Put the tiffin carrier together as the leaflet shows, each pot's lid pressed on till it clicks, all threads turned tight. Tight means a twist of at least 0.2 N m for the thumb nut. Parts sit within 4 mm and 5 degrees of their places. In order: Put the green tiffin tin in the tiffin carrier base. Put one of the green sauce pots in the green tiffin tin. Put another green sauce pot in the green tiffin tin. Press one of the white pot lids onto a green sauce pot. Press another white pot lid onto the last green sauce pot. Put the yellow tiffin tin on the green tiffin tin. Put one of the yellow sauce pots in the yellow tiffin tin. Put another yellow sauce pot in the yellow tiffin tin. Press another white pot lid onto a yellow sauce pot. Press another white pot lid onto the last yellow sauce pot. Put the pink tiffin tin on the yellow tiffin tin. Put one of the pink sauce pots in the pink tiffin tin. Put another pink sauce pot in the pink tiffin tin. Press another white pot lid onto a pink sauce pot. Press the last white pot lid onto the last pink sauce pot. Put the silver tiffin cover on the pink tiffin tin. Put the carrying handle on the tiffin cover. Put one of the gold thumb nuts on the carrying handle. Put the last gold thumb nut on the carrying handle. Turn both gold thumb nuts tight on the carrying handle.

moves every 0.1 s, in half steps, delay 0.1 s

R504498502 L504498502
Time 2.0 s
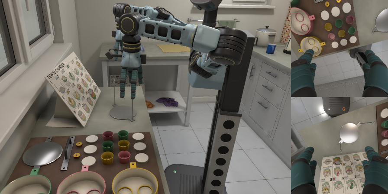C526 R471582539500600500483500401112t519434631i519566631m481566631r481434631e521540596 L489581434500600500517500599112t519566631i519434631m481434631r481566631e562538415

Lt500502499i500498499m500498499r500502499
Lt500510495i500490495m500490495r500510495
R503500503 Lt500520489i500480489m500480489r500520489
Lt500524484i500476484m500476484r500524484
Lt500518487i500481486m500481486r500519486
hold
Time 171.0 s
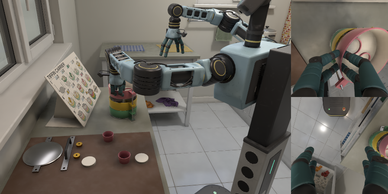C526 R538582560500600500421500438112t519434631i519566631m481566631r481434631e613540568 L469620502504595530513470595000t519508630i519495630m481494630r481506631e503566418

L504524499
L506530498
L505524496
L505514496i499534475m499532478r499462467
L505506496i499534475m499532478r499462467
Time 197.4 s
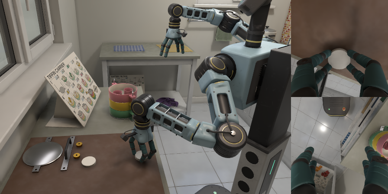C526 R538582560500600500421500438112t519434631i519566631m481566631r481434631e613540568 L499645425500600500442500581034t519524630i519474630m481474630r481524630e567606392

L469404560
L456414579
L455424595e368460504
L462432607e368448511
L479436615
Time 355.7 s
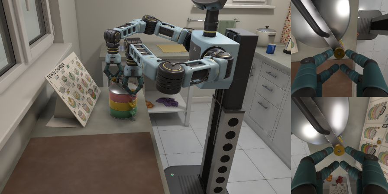C526 R457614543500600500404500472026t519478630i519520631m481509628r481491628e505553603 L487614496500600500596500527027t519521631i519478631m481491628r481509627e523569429

R486500486500350500500t500502500i500501500m500509502r500491502 L519500516500348500500t500499500i500501500m500492502r500508502
R489500483500350500500t500501500m500510502r500490502e492518475 L515498518500350500500t499500500i500501500m500491503r500509503
R495498481500350500500t500501501m500508502r500492502e492514475 L511498522500350500500t500501500m500492503r500508503e495490512
R497498481500366500500t500499501i500496501m500501502r500500502e496512480 L507498520500366500500t500496500i500505500m500499502r500501502
R502498493500448500500t500505498i500491497m500492498r500508498e497508490 L504498507500448500500t500494498i500510497m500507498r500493498
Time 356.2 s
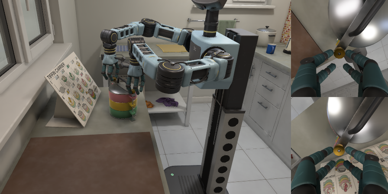C526 R454614540500600500492500400026t519479631i519520631m481519631r481481630e503556598 L490614500500600500508500600025t519520631i519479631m481482631r481518631e522568431

R504500507500544500500t500515495i500477491m500477491r500523491 L502500493500544500500t500486495i500522491m500521492r500480492
R508500519501616502500t500523489i500467481m500467481r500532481e504492515 L499500483500616500500t500483493i500528487m500525488r500476488
R511498522501644502500t500522490i500468482m500475485r500525485e507484518 L496498480500644500500t500485494i500524489m500517492r500484492
R517498520500650500500t500520492i500470484m500482489r500518490e507482518 L493498482500650500500i500523490m500511495r500489495
R519498516498650501500t500518493i500472486m500484491r500516491e507484518 L487498485500650500500t500486495i500521491m500509496r500491496
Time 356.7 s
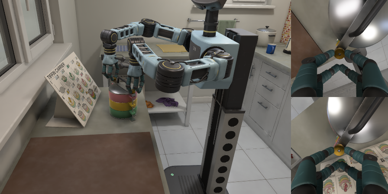C526 R454614542500600500442500419019t519482629i519517630m481505626r481495626e504555601 L489614498500600500558500581019t519518630i519482631m481495627r481506626e523569430

R522496510500650500500t500517494i500473487m500485492r500515492e509486516 L485498489500650500500t500488496i500520492m500507496r500492497
R524498506500650500500t500516494i500474488m500486493r500514493e506484510 L484498493501650502500i500518493m500506497r500493497
R525498502500650500500i500475488m500487493r500513493e506484508 L480498498501650502500t500489497i500517494m500505498r500494498
R524498498500634500500t500512496i500481492m500490495r500510495e505484503 L483498501501634502500t500492498i500513496m500504499r500496499
R512498498500552500500t500504499i500494498m500497498r500503498e502496499 L494498500498552501500t500497499i500505498m500502499r500499499
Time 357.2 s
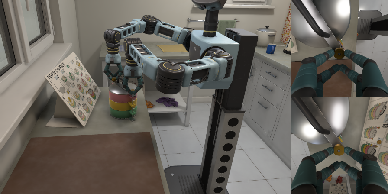C526 R459614544500600500401500516019t518482630i519517630m481505627r481495627e506551604 L485614496500600501599500484020t519518630i519482631m481494627r481506627e522570430

R496498501500458500500t500499500i500501500m500501500r500499500e496510495 L509498498498458501500t500501500i500499500m500499500r500501500
R484498500500384500500t500497500i500502500m500502500r500498500 L520500499500384500500t500503500i500497500m500497500r500503500
R480498498500356500500t500498500e491522486 L524500501500356500500
R482500494500350500500e491520484 L524500506500350500500
R482500491500350500500e492516478 L522498510500350500500t500499500
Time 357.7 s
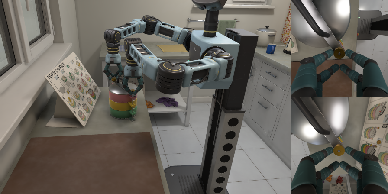C526 R456614543500600500408500462025t518479630i519520631m481508627r481492627e505553603 L488614496500600500592500538026t519521631i519479631m481491628r481509628e523569429

R486500486500350500500e492516475 L519498516500350500500i500501500m500495501r500505501
R489500483500350500500e492518475 L515498518500350500500t499500500m500491502r500508502
R495498481500350500500e492516475 L511498522500350500500i500500499r500508502
R499498480500358500500e493514477 L507498520500358500500i500499500
R501500486501398502500t500501500m500502500r500498500 L503500516500398500500
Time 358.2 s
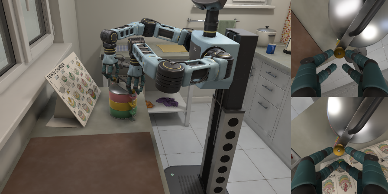C526 R454614540500600500482500402025t518479630i519520631m481508627r481492627e503556598 L490614500500600500518500598026t518521631i519479631m481484629r481516629e522568431

Rt500503500 L502500509500446500500
R502498499500482500500t500502500m500503501r500497501 Lm500497501r500502501
R503498500 Lr500502501
Rt500501500 L503498500t500501500m500497501r500503501
Rm500501500r500499500
